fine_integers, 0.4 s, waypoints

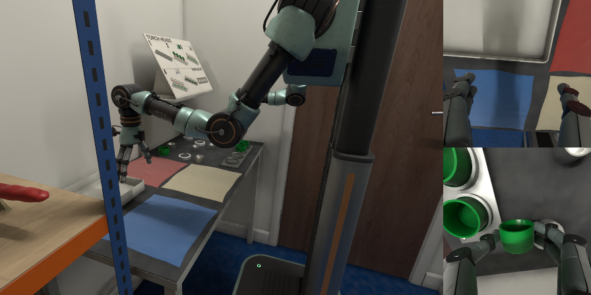R 396 -458 787, 0 0 -100, 99 -14 -1, 48, tips 0 -33 145, 12 32 147, -12 33 147. L 544 237 875, 0 0 -100, 0 -100 0, 126, tips 0 75 145, 12 -74 147, -12 -74 147. Base. Camera 58 830 1216, 29 -89 -34, -95 -32 3
39630,-45818,78662,-23721,-20510,25,4841,0,-3308,14523,1152,3231,14667,-1151,3254,14654,54435,23708,87524,-31399,0,37,12610,0,7516,14543,1151,-7410,14652,-1151,-7410,14652,0,0,0

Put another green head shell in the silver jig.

40066,-45461,80995,-23715,-20512,28,3356,0,-2196,14273,1151,2360,14541,-1152,2428,14499,54438,23704,87503,-31408,0,20,12610,0,7516,14544,1151,-7410,14652,-1151,-7410,14652,0,0,0
